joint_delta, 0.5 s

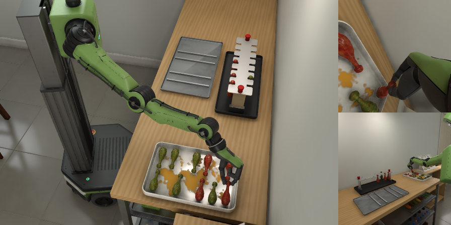R joints 57 40 32 -49 -22, 611 -674 88, -16 -55 -82, 96 -27 0, 6, tips 14 32 124, 16 60 125, 7 44 67, -10 42 60. Torso joints 699. Base. Camera 351 -1310 1200, 4 67 -74, 100 -8 -1

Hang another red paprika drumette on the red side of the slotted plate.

R543456607350493494t501514496i501488496m500500497r500501497 B500500500
